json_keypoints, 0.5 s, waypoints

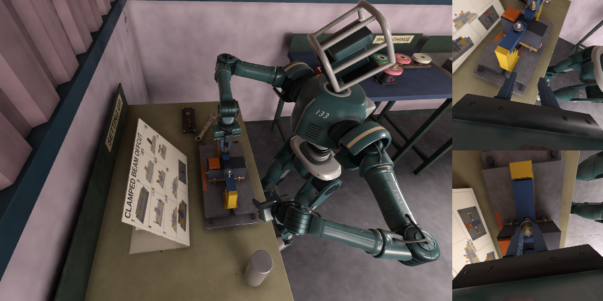R 429 -88 163, 0 0 -100, -99 12 1, 19. L 408 207 185, -1 -72 -69, -100 1 0, 44. Base. Camera 712 516 896, -29 -60 -75, -92 38 5
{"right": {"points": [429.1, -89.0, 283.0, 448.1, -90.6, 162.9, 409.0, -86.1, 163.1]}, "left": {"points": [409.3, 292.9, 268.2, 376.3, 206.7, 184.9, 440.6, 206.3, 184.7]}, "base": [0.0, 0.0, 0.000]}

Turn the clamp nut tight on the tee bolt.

{"right": {"points": [429.1, -88.9, 283.0, 453.0, -91.3, 162.9, 404.0, -85.4, 163.1]}, "left": {"points": [409.5, 292.7, 268.1, 376.5, 206.6, 184.9, 440.8, 206.2, 184.7]}, "base": [0.1, 0.2, 0.000]}
